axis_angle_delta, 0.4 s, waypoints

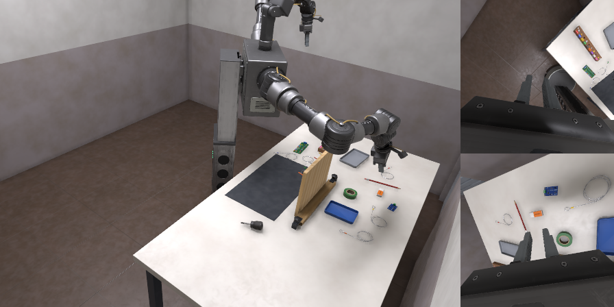R 568 -408 193, 35 23 -91, -50 -78 -39, 23. L 373 504 470, 15 -3 -99, -11 -99 2, 22. Base. Camera -176 -1651 1031, 5 84 -54, 100 -2 6

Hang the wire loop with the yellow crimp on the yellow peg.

right position: -0.7 -3.1 -6.7; rotation: -0.36 0.01 0.93 44.7
left position: 0.0 0.0 0.0
base: 0.0 0.0 0.0
